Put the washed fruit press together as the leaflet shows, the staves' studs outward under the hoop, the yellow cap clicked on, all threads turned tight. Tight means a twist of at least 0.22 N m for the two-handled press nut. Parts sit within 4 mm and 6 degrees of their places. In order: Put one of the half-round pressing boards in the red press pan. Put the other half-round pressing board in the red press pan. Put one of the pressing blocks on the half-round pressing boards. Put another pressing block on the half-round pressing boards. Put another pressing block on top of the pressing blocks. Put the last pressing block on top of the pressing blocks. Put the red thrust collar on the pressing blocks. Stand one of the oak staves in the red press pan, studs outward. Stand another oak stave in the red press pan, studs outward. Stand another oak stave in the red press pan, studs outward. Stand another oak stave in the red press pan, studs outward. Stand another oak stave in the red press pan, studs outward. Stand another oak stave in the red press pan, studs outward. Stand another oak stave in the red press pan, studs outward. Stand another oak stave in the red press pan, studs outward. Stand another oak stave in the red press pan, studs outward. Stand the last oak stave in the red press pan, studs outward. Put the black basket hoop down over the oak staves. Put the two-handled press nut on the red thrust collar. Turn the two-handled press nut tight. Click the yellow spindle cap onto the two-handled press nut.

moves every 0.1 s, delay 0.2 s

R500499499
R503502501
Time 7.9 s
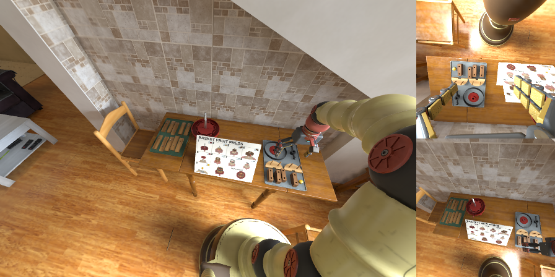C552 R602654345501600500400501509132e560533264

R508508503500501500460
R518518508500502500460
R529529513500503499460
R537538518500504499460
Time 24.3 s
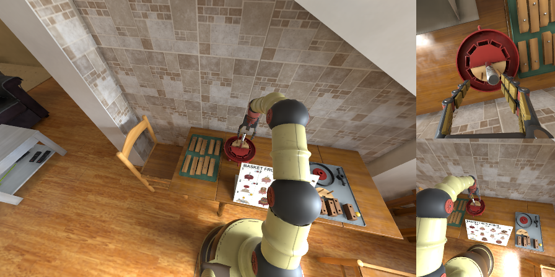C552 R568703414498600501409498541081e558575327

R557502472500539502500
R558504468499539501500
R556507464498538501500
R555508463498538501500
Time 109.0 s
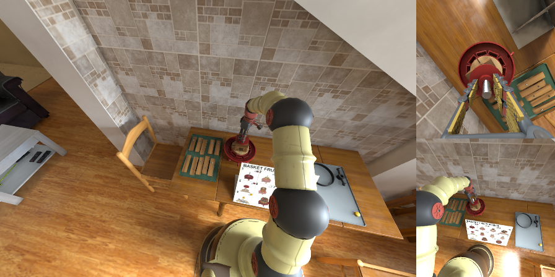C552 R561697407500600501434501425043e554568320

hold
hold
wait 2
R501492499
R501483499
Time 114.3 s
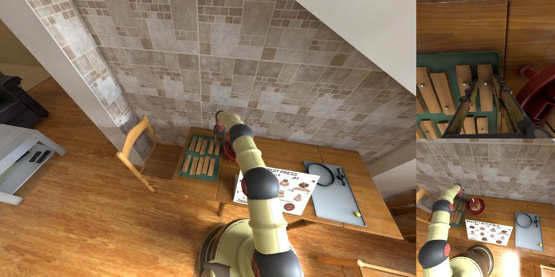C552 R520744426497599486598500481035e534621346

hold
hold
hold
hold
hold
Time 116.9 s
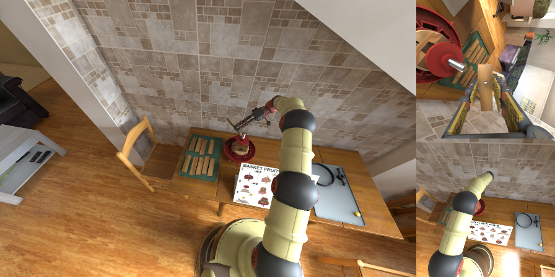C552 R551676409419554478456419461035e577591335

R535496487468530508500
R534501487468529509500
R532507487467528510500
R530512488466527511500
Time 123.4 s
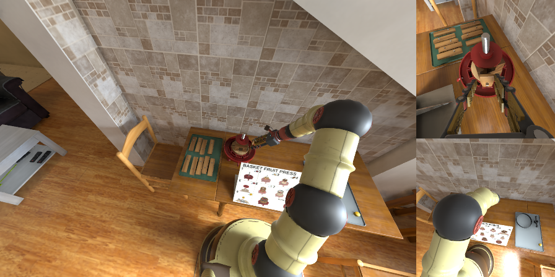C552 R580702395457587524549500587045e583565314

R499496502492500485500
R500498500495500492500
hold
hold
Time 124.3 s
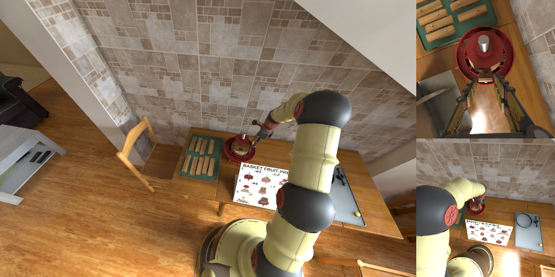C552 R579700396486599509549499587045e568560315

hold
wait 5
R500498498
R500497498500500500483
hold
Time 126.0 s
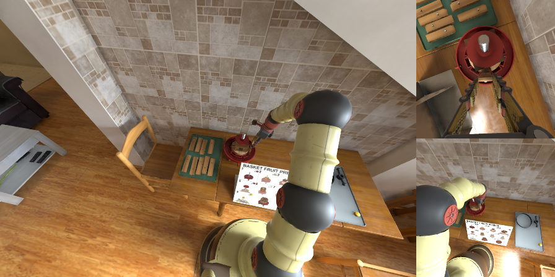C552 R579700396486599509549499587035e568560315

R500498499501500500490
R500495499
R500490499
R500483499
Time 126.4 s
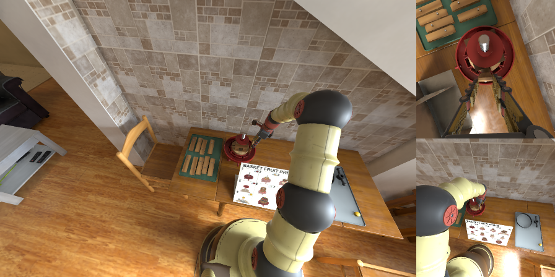C552 R579700396486599509549499587035e568559315

R500480499
R500482499
R500488499
R499493496499505501500
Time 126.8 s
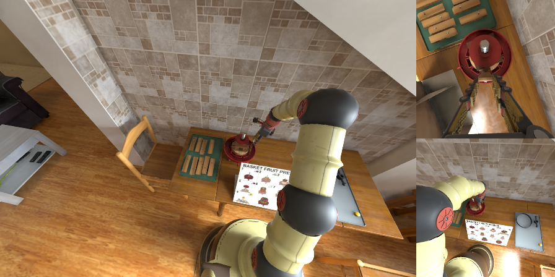C552 R579694396486599510549498587035e568556312

R496496491499511501500
R491497485500521500500
R487497481500529500500
R483498482500530500500
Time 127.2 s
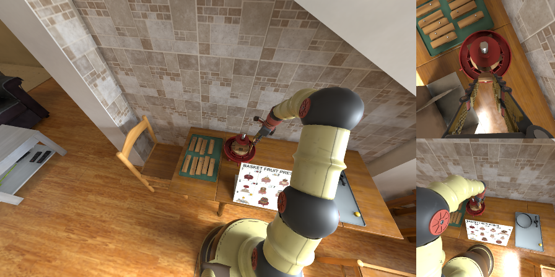C552 R578692393486599510559500581035e567554310

R481500487499527500500
R485501493499520500500
R491500497499513500500
R497499498500506500500
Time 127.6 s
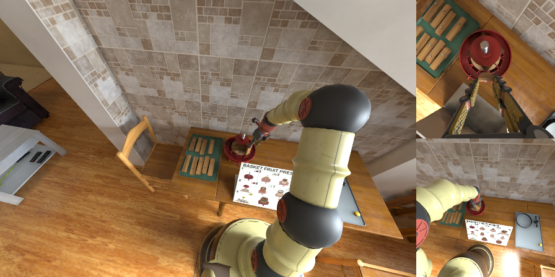C552 R571692388492599515587500549035e562549305

hold
hold
hold
hold
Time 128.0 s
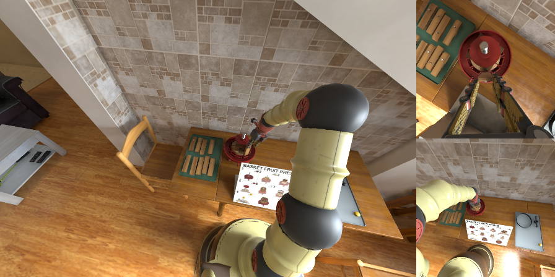C552 R569692387493599516591500542035e560548304

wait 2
R500499499
R501500499501500499500
R501501499
R501501499501499499500
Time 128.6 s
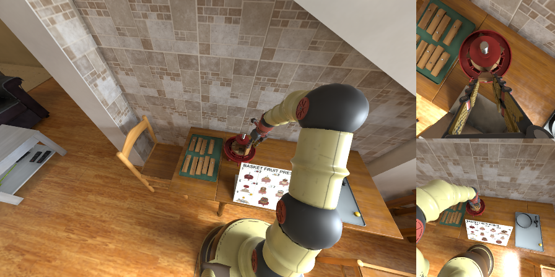C552 R569692387494599516591499542035e560548304

R501501499
R500502499
R500503499
R500504499
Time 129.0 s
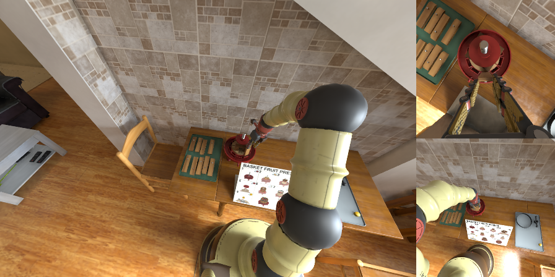C552 R570693387495598517590498543035e560549304

R501504498
R501503498
hold
hold
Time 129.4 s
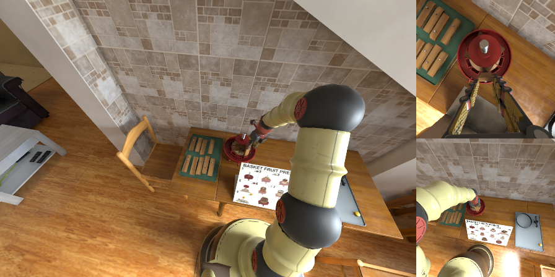C552 R570695388494598517590498543035e560549305

R500501499
R500500498
R501497498
R501493498
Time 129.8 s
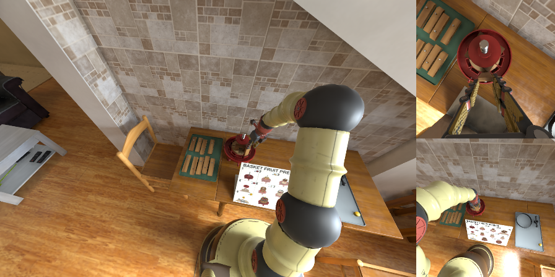C552 R569695388495598517590498543035e560550306

R500492498
R500493498
hold
hold
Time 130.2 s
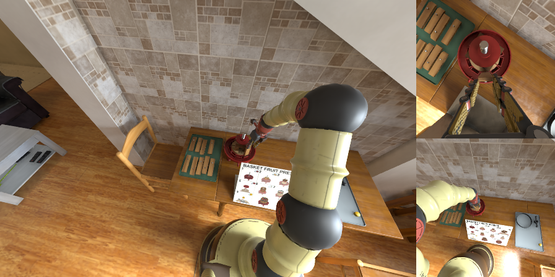C552 R569693387495598517590498542035e560549304

hold
hold
hold
hold
hold
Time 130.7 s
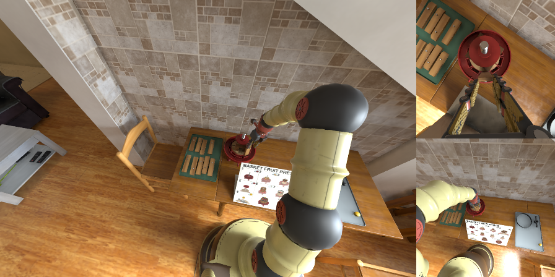C552 R569693387495598517590498543035e560548304

R501498499499500499500
R501499499498500498500
R501500499
R500501498
R500503498500500500500
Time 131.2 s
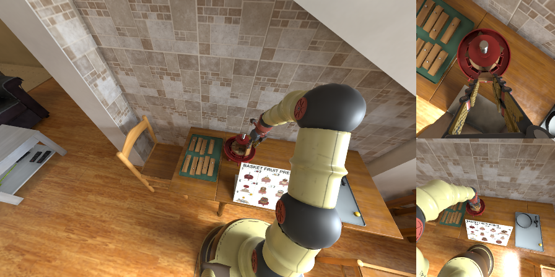C552 R570693387496599515590497543035e559549304

R501504499
R501504499
R501503499
hold
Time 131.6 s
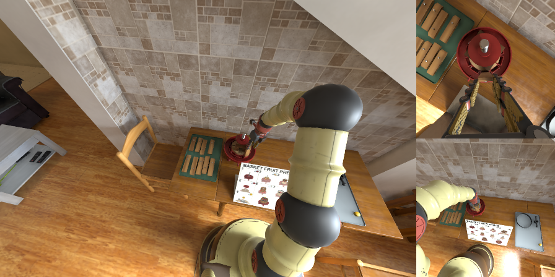C552 R570694387496599514590497543035e559550306

hold
R500501499
R500499499
R500496498
R501493498
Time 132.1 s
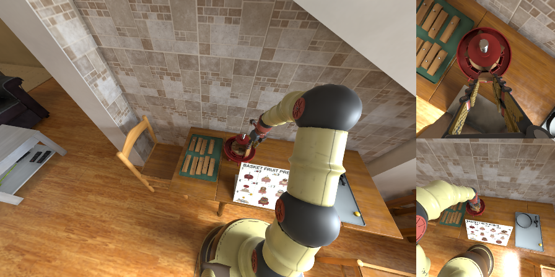C552 R570694388496599514590497543035e560550306

R501492498
R501493499
R500496499
hold
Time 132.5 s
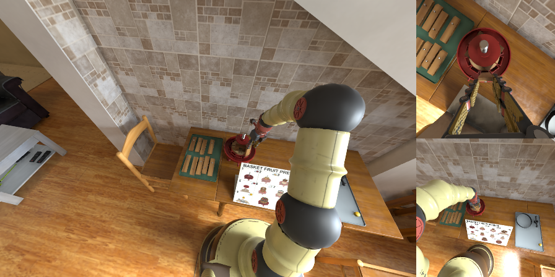C552 R570693387497599515590497543035e559549304

hold
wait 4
R501499499
R501499499499500500500
R502499499
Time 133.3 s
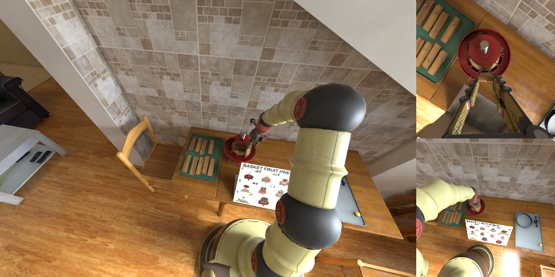C552 R570692387497599515590497543035e559549304

R502499500
R501500499500500501500
R500501499
R500503499
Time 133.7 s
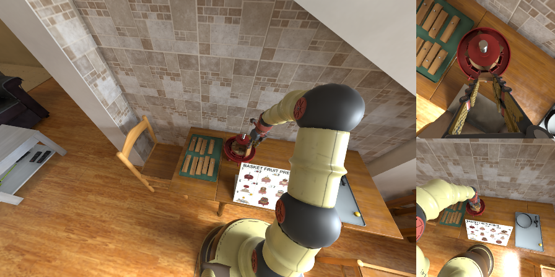C552 R570693387497599513590497543035e559549305

R500505499
R500504499
R501503499
hold
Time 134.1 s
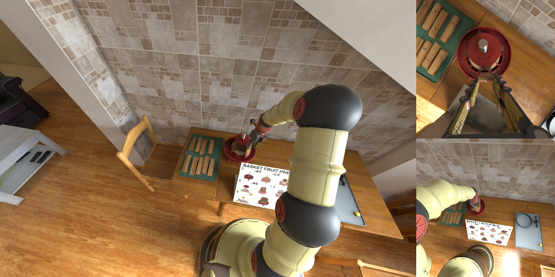C552 R570695387496599513590498543035e560550306

hold
hold
R500501498
R500499498
R500496498
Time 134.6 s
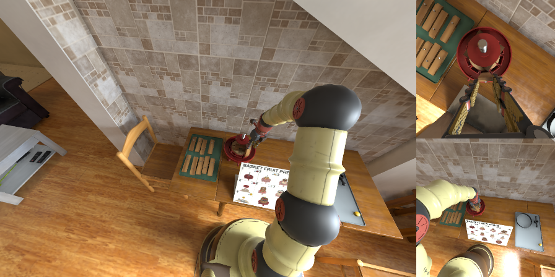C552 R570695388495599513590499543035e560550307

R501493498
R501492498
R500493498
hold
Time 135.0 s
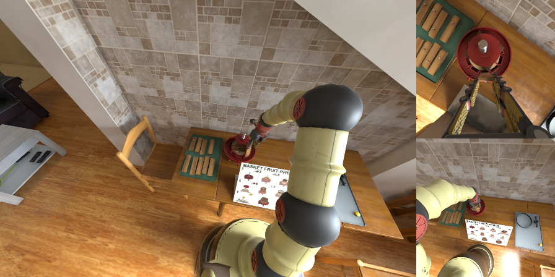C552 R570694387496599513590498543035e560550305

hold
hold
hold
hold
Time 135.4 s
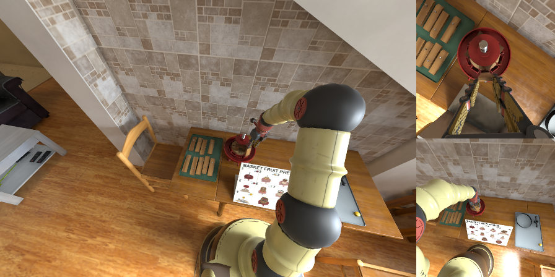C552 R570692387496599513590498543035e560549305

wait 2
R500499499
R499499499
R498499498
R498499498
R500500499
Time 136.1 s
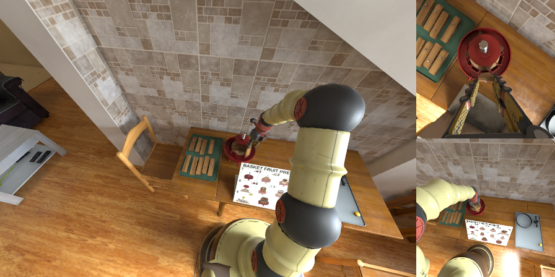C552 R570693387496599513590498543035e559549305

R501501499
R501503499
R500505499
R500504499
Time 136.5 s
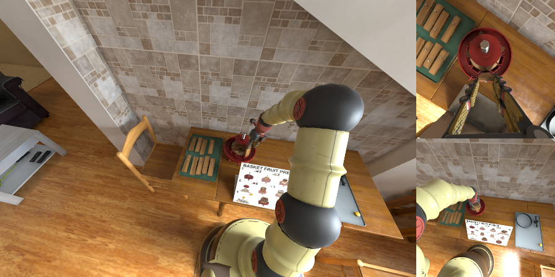C552 R569693387496599513590498543035e559549305

R500502498
R501503498
hold
hold
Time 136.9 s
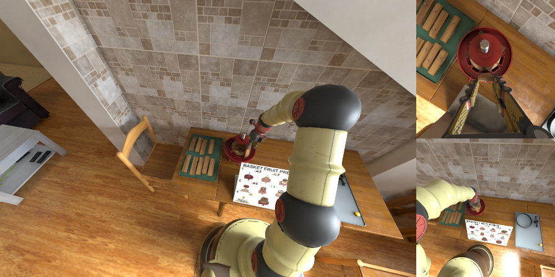C552 R569695387496599513590498543035e559550306

hold
R500501498
R500499498
R500496498
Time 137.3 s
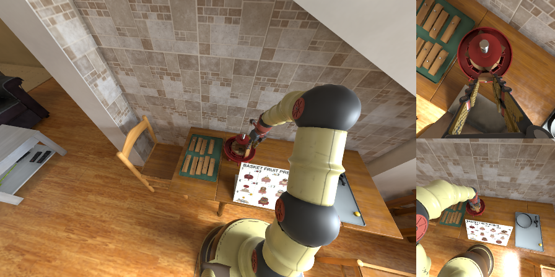C552 R569695388495599513590499543035e560550307

R500493498
R500492498
R501493498
hold
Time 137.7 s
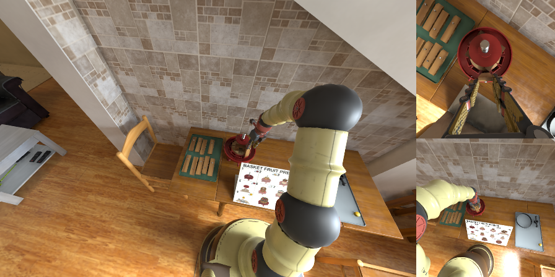C552 R569694387496599513590498543035e559549305

hold
hold
hold
R500498499
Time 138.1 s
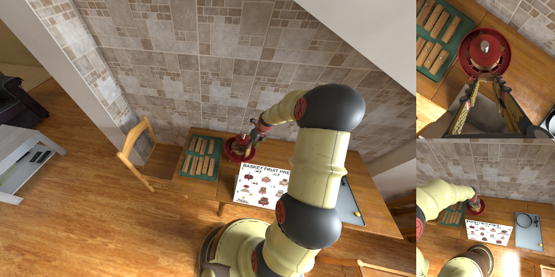C552 R569692387496599513590498543035e559549305

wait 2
R501498498500499499500
R502499498
R502500498501500499500
R502500498501500499500
